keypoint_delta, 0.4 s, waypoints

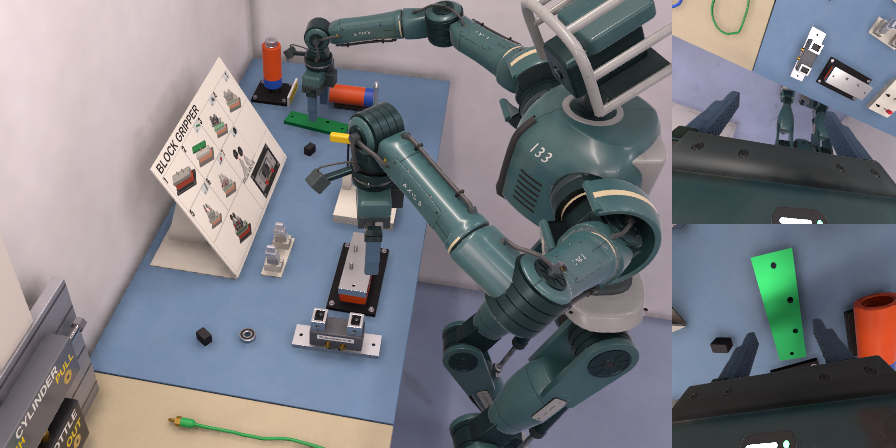R -26 1103 1651, 0 100 0, 33 0 94, 72. L 66 820 865, 0 100 0, -2 0 100, 110. Base. Camera 1161, 1 67 74, 100 -2 0

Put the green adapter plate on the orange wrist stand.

R497522503496500503502499500 L500500500 B500500500
